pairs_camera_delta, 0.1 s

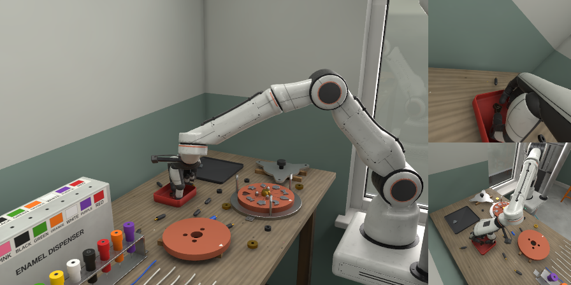R -136 184 1427, -8 91 40, -24 -41 88, 14, tips 24 41 155, 25 92 156, 9 62 104, -14 58 92, -31 56 83. Base. Camera 648, -1 -94 -33

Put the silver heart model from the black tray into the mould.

grip=-1 thumb thumb_x=+0 thumb_y=+0 thumb_z=+0 index index_x=+0 index_y=+0 index_z=+0 middle middle_x=+0 middle_y=+0 middle_z=+1 ring ring_x=+0 ring_y=-1 ring_z=+2 little little_x=+1 little_y=+0 little_z=+2 | base forward=+0 left=+0 turn_left=+0.0
